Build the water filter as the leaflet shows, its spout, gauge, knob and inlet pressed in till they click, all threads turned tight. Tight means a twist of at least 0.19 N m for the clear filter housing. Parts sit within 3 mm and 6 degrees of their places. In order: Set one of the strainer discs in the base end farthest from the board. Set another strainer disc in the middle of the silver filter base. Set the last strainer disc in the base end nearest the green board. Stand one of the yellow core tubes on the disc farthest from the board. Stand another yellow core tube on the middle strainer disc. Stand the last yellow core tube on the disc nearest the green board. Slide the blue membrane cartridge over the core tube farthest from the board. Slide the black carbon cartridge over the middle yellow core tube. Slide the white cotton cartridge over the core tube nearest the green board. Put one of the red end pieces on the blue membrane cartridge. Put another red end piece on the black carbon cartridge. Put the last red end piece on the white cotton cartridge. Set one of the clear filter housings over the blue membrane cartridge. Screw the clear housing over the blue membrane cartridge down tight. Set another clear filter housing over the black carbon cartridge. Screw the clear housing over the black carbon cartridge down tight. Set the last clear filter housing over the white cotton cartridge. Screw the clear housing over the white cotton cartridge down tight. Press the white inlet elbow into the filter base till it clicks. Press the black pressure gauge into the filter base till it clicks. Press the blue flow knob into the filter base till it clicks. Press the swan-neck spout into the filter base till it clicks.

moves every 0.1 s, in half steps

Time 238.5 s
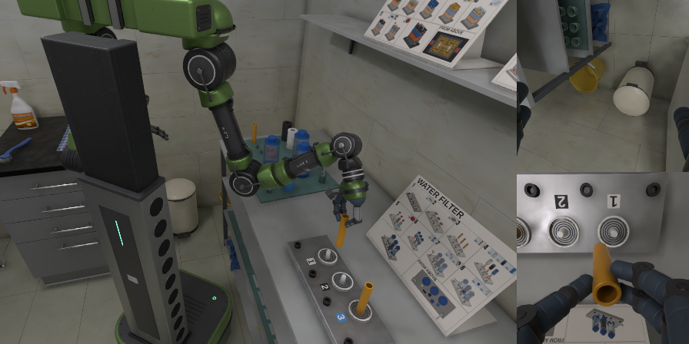C534 R571660429499600501467499594013t500485644i512515646m488515646e495649470 L381678577532590530408537486126t500575645i512426647m488426647e353644484

R514534352498538500500t500508497m500490496
R510544392498528498500
R504550432498518498500
R500540468
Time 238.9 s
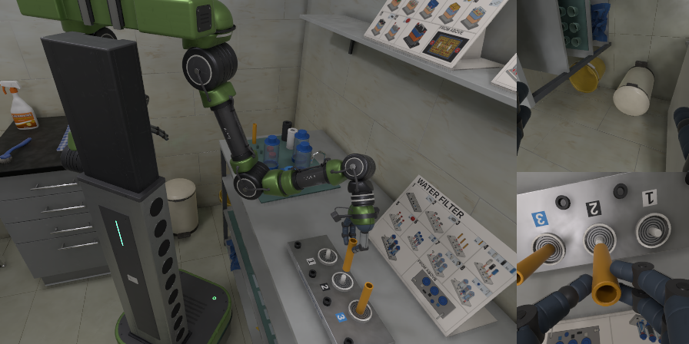C534 R573667412500600501481499598013t500484644i512515646m488514646e499647463 L381678577532590530408537486126t500575645i512426647m488426647e353644484

hold
hold
hold
hold
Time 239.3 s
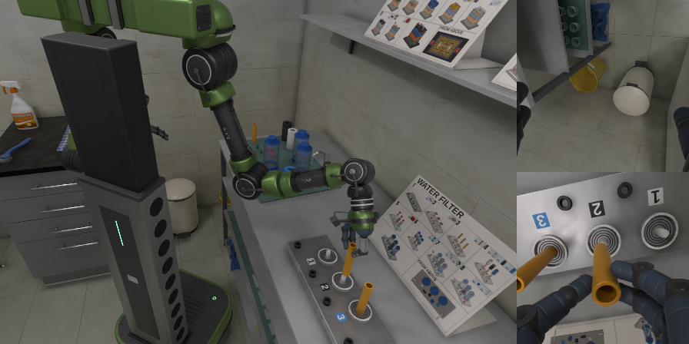C534 R573669412500600500482500598013t500484644i512515646m488514646e499647463 L381678577532590530408537486126t500575645i512426647m488426647e353644484

R498500500
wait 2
R496498502
hold
R496498502
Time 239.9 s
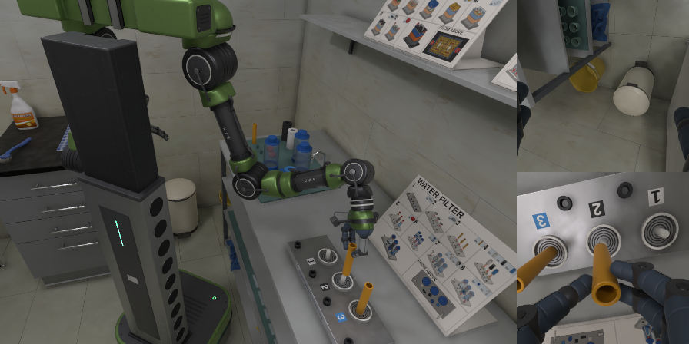C534 R573669412500600500482500598013t500484644i512515646m488514646e498647463 L381678577532590530408537486126t500575645i512426647m488426647e353644484

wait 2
R496504500504500502500
R496508498508500502500
R496514496508500502500
R498516498
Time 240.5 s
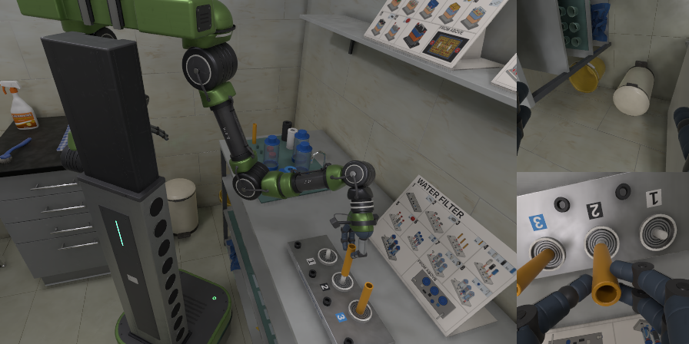C534 R573670411499600502482497598013t500484644i512515646m488514646e499647463 L381678577532590530408537486126t500575645i512426647m488426647e353644484

R498514500
R498512500
R498508500
R498510500
